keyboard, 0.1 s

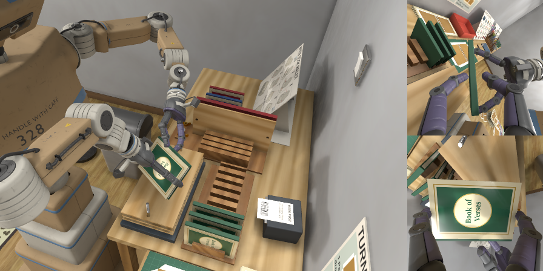R -76 690 577, 47 83 31, -63 6 77, 126, tips 0 -86 139, 0 83 141. L -53 647 622, -3 37 -93, -55 -78 -29, 26, tips 0 21 146, 0 -21 146. Base. Camera 914, 4 69 72, 100 -6 0

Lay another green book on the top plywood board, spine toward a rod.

L> r13 w10
